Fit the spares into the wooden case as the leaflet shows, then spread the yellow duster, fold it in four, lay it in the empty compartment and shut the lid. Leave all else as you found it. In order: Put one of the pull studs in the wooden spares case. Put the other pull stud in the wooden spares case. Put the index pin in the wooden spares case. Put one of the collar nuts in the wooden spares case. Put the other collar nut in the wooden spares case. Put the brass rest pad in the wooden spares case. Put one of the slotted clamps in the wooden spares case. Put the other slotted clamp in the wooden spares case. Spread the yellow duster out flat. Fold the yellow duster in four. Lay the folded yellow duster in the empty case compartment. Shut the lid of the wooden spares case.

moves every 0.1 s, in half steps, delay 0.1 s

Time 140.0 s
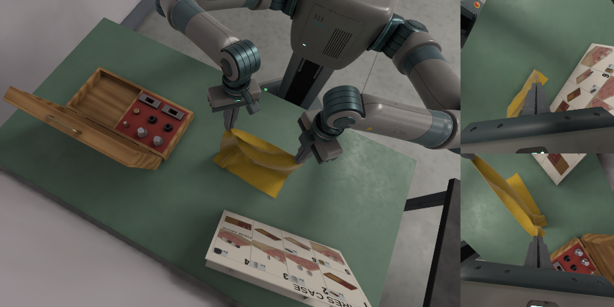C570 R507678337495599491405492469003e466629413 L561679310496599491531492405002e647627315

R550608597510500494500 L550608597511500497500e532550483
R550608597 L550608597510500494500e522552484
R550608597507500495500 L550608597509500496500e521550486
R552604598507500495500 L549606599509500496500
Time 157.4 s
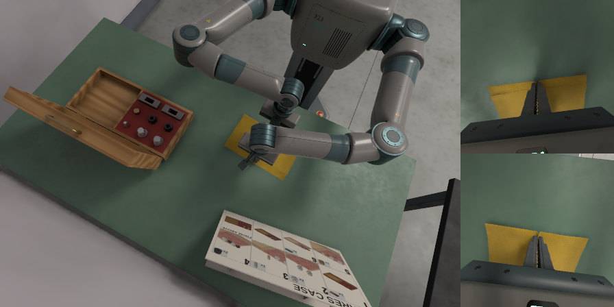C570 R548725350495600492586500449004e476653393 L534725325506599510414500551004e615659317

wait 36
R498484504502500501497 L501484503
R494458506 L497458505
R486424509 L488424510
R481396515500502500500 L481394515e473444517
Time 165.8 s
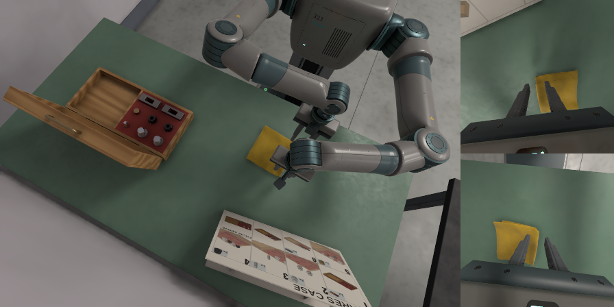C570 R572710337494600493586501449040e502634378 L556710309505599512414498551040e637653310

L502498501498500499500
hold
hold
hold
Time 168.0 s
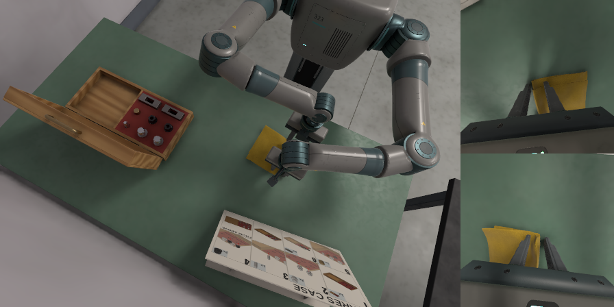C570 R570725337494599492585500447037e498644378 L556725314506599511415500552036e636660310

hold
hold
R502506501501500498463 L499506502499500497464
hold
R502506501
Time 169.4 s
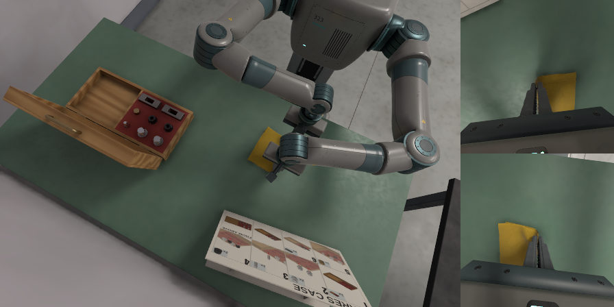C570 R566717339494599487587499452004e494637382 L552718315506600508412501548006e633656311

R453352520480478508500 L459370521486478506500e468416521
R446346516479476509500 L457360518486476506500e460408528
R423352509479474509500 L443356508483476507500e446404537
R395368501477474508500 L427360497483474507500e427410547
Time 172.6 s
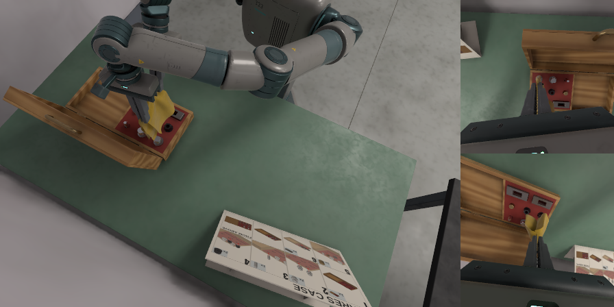C570 R446668364487588454596500472004e405624461 L438668337496599486404500529004e524624349

B524435468
B523438469
B522442472
B520447475
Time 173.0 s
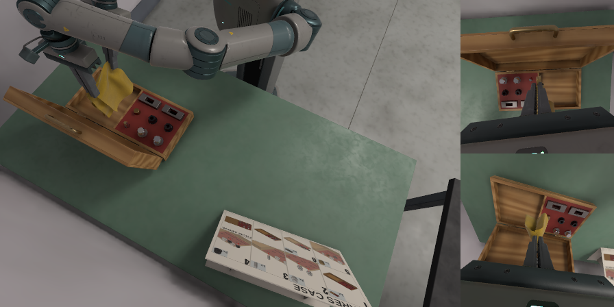C570 R404668386482588456593500462004e371624489 L395668361495599486408500538004e477624365

B517454477
B514461480
B512469485
B509478489
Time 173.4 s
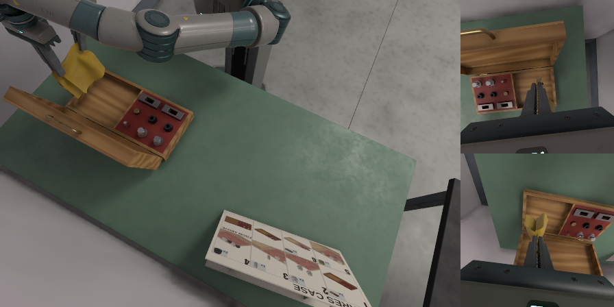C570 R383668400480588457590499457004e358624502 L371668375494599487410500544004e458624373

B505487493
hold
hold
hold
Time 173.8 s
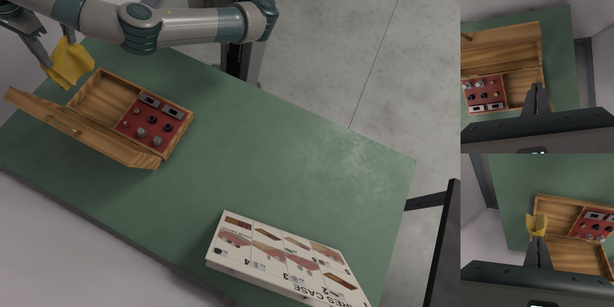C570 R375668406479588457589499455004e352624508 L363668381494599487411500546004e449624377

hold
hold
hold
hold
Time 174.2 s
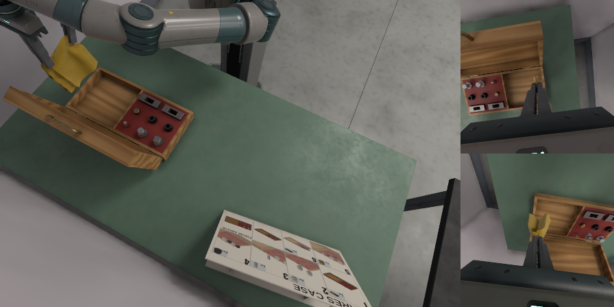C570 R375668406479588457589500455004e352624508 L363668381493599487411500546004e449624377

hold
R504498500 L504498500500500500500
R502498501500500500500
R502498501
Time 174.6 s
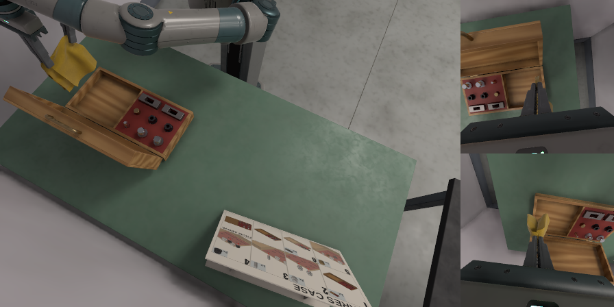C570 R375668406479588457589500455004e352624508 L363668381493599487411500545004e449624377

hold
hold
hold
R508520498 L506522497
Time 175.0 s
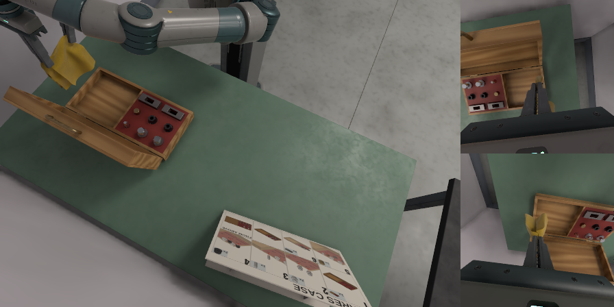C570 R375668406479588457589500455004e352624509 L363668381494599487411500545004e449624378

R509544496 L506546494499500502500
R512572495 L507574490
R515586492502502501500 L510588490499500502500
R524592490 L519594485
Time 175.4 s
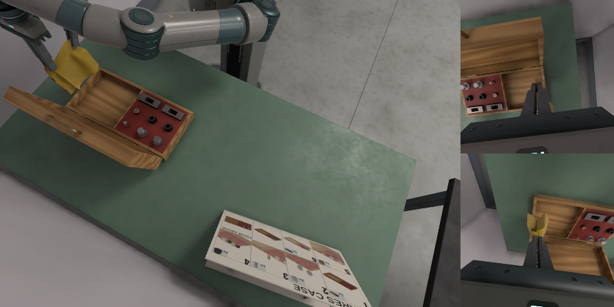C570 R375673405479588457589500455004e351627508 L364673381493599487411500545004e450627375

R530588487 L527592483e522548446
R538584484503500506500 L535586480503500506500
R543578482505500512500e506516438 L542580477505500512500
R550574479508500515500 L547576475508500518500
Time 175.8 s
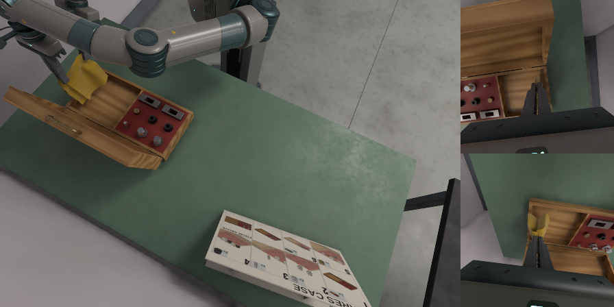C570 R378687403478588459589501454004e350633503 L366687379493599486411499545004e453634366

R553570476510500519500 L551574473509500521500
R556568476511500522500 L554570472511500522500
R556566476511500522500 L555568473511500522500
R556562476512500524500 L556564471513500523500
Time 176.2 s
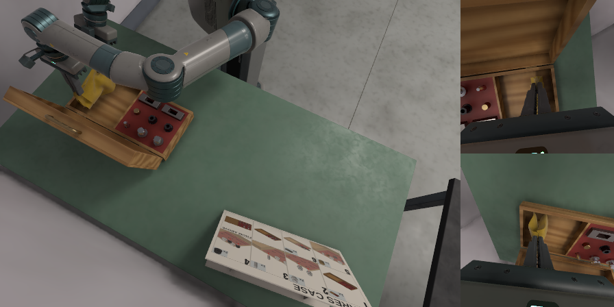C570 R386699399470588463588511455004e353634490 L373699375483598491411489545004e464642352

R558556477512500524500 L556558471512500524500
R561552476514500525500 L558554472514500525500
R562550474514500525500 L559552470514500525500
R563548472514500525500 L559550470514500525500
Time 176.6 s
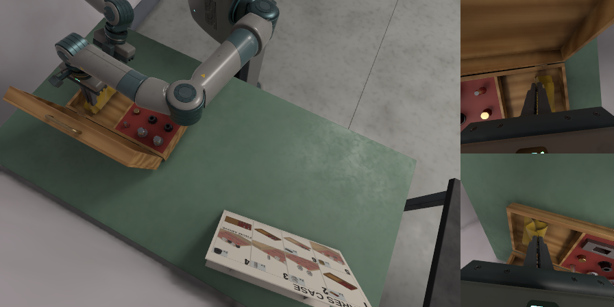C570 R394708395459586468586524456004e359635472 L382708371471596497414475544004e479652339

R562548474512500524500 L559548470512500524500
R555542477510500524500 L553542474511500522500e601552456
R546534482508500520500 L544536478508500518500
R532522487506500514500 L530522487507500513500
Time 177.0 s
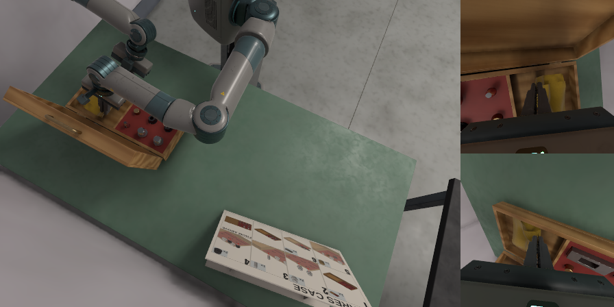C570 R403716391449582474582538458004e370637454 L390716366459591503418462542004e495661331

L515512492
hold
hold
hold
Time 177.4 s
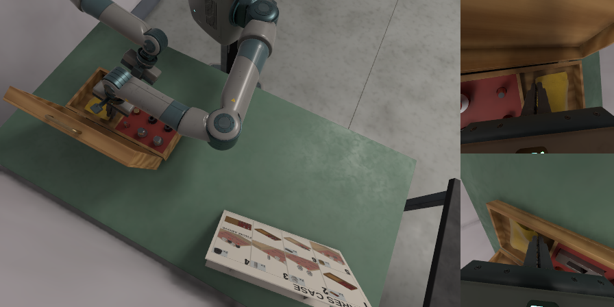C570 R406718389444579476580544459004e376638447 L394718365455589506420456541004e503664328

hold
R503496504500500500519 L500496500499500502518
R504490505499500497500 L502490501499500502521
R520476509496500491500 L513474498
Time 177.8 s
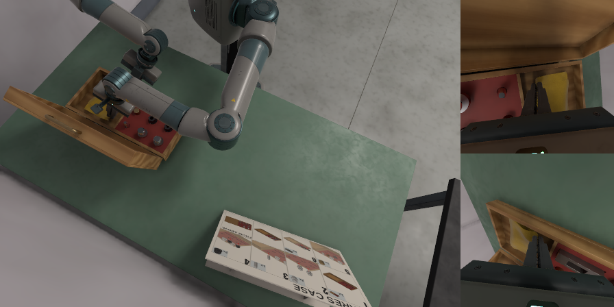C570 R406719389444579476580544459007e376639447 L394719364455589506420456541004e503664328

R533460511492500482500 L526454498500498500523
R530442521489502474500 L535432494500490496500
R511428535492508468500 L536414492503480490526
R468420551498514465500 L523402494505464482500
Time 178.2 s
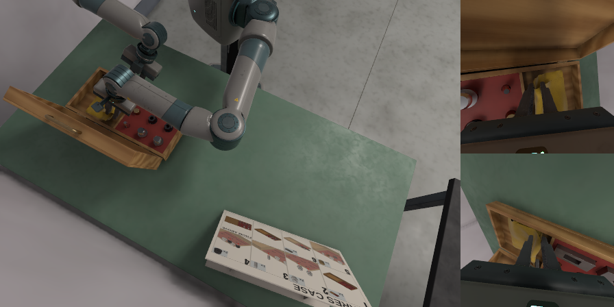C570 R410714390450582474583537458023e374636450 L397713363454589506419456540027e506662327

R427420565505520464500 L511398501508450472500
R399426578511524463500 L501400512511438467500
R387432589513528464500 L497400523512434465505e412404546
R386438598513528464500 L496404537510430464500e406402556
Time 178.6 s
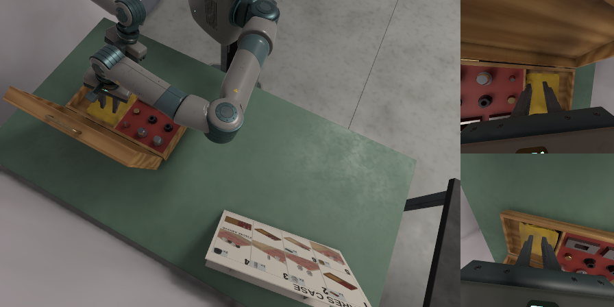C570 R402702398463590478584522450023e363632468 L400699363464593500408465519030e500650330

R388442603514528465500 L497406548510430464503e404406564
R388446608514528465500 L497410557510430464500e402412572
R389448606514528465500 L497412562510432464500
R394452600513526466500 L497424557510440469500
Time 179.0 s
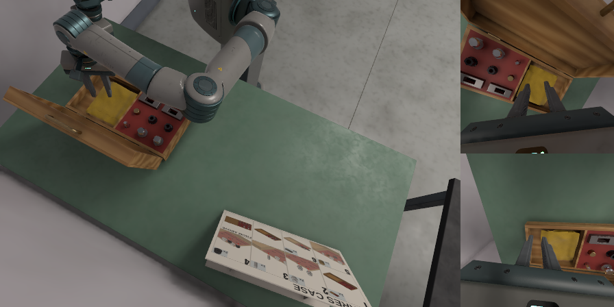C570 R382692415481598490578509438023e351633497 L399683370485599497404485477038e483632341

R405456592513524468500 L497438548507452474500e440442561
R424464575510520476500 L501460532504468484500e464458542
R446470555509514482500 L503476515502484492503
R468480535
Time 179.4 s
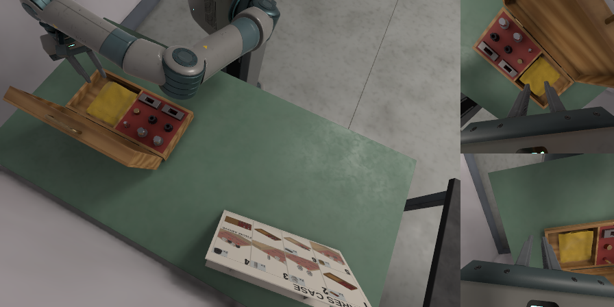C570 R369687428496600497571501430023e349635510 L398675377499600498411498455038e477626348

R484488517503504495500
hold
hold
hold
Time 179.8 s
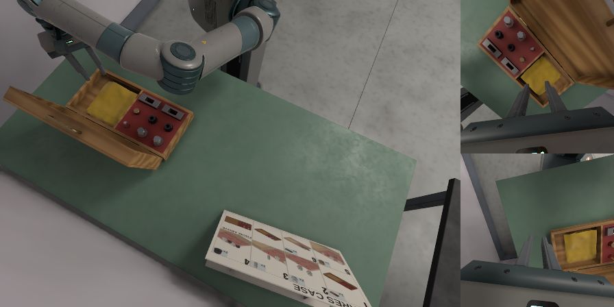C570 R364684432501600500569499427023e348635514 L398673377500600499412499452041e476624349

R504498500
hold
hold
hold
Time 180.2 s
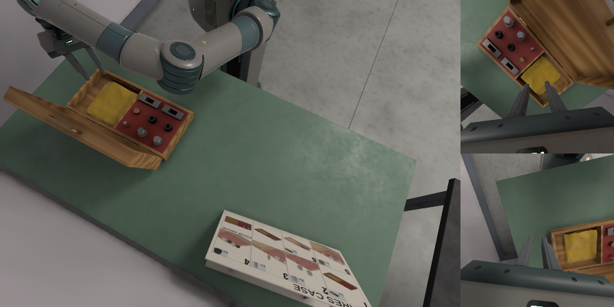C570 R364684432501600500569499427023e348636514 L398673377500600499412499452041e476624349

hold
R505498498 L504498497
hold
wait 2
R503496499
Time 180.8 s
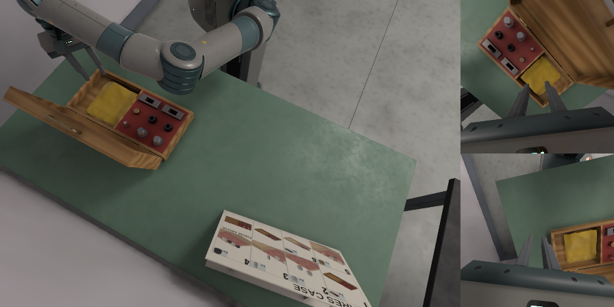C570 R365684432501600500569499427023e348635513 L398673377500600499412499452041e476624349

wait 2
L506478485499492502500
L508454468495484504500
L510418444494472508500e527454505
R504498500 L509396423490464510500e537426515
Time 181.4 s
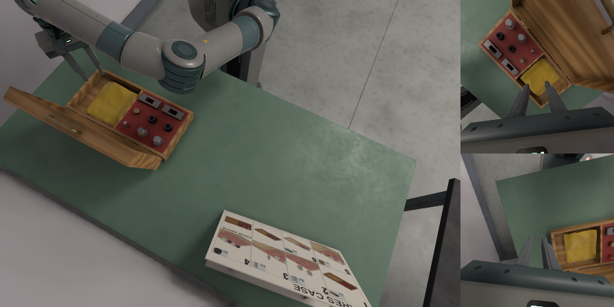C570 R365684432501600500569499427023e348635513 L398670374499600498414498448041e477623349

L502386399488458514500e536422522
L493390378485454515500e525434525
L481410358484452517500e507458522
L469434343484452517500e486480522
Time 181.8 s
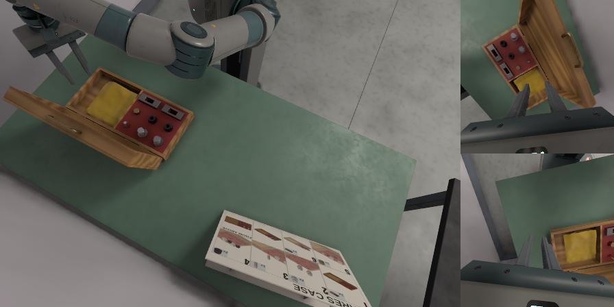C570 R365684432501600500569499427023e348635513 L397652356493599490430488429041e483610352

L461462343485454515500e470498522
L458482350484458514500e457510525
L463494378487466511500e456514524
L472498408488474510500
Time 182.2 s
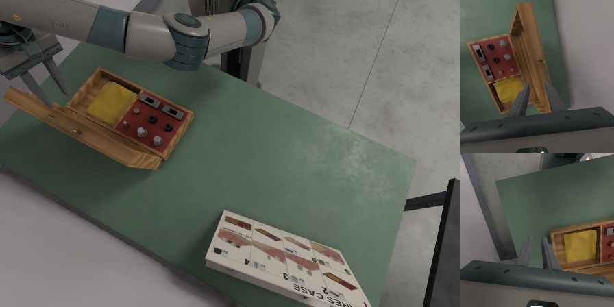C570 R365684432501600500569499427023e348635513 L391647333489598482449479416041e478610355

L485500444
L493500471494492503500
hold
L502500496497498501500
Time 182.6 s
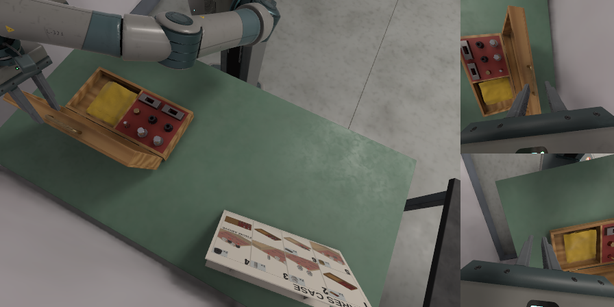C570 R365684432501600500569499427023e348635513 L389647326489597478456475414041e476611357

L503500499
hold
L503502499500500500497
L504518500
